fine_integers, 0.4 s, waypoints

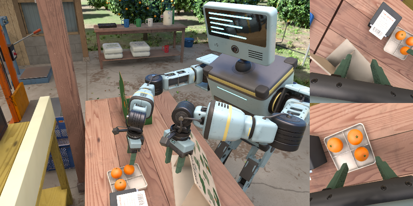R 650 -141 113, 17 -7 -98, -36 -93 0, 69. L 614 119 251, 17 1 -99, 1 -100 -1, 50. Base. Camera 1011 561 835, -51 -71 -48, -82 58 0
65005,-14144,11309,30416,-5576,2724,6931,61360,11902,25103,-31169,-77,-2670,4964,0,0,0

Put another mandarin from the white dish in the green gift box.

65996,-14695,4808,30416,-5571,2725,6931,61358,11900,25100,-31177,-77,-2669,4964,-1,-6,0
